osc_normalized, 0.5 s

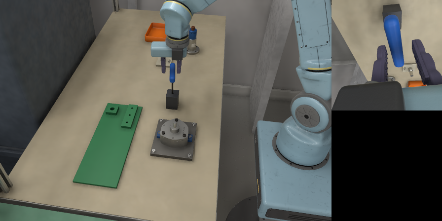R 463 -111 155, -1 1 -100, 99 13 -1, 35. Camera 364 688 727, 12 -72 -68, -99 -17 0

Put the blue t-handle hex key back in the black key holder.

[-0.001, 0.001, 0.505, 0.005, -0.004, 0.013, -0.39]
